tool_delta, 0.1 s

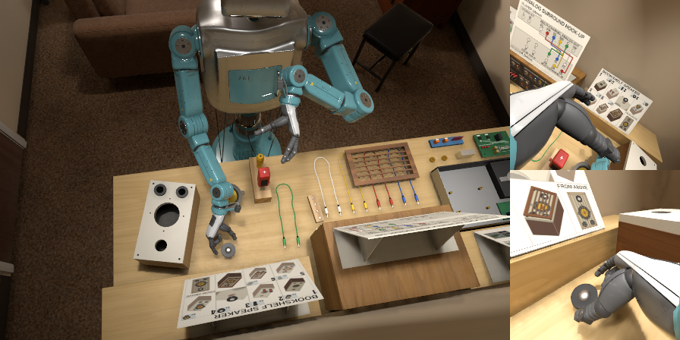R -66 1378 250, 44 73 -53, -77 0 -63, 52, tips 15 1 125, 15 92 126, 6 44 74. L 87 956 477, -70 42 -58, -70 -24 67, 96, tips 15 12 123, 21 -106 124, 4 -106 125. Base. Camera 2238, 4 92 38, 100 -4 0

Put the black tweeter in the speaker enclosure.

R497500506500500500499t500500500i500500500m500500500 L500500500 B500500500
